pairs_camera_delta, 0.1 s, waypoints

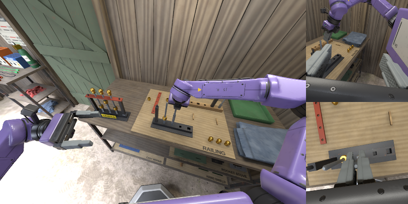R 138 21 590, 12 32 94, 96 20 -19, 9. L -206 86 346, 99 -2 12, 9 77 -63, 94. Base. Head -5 46. Camera 683, 0 -70 -72

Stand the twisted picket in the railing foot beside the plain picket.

R: position x=+0 y=+12 z=+12 rotation rx=+0.6 ry=+0.7 rz=+0.0 grip=-9 | L: position x=+0 y=-1 z=+0 rotation rx=-0.2 ry=-0.1 rz=+0.0 | base forward=+0 left=+0 turn_left=+0.0 | head pan=-0.7 tilt=+0.0
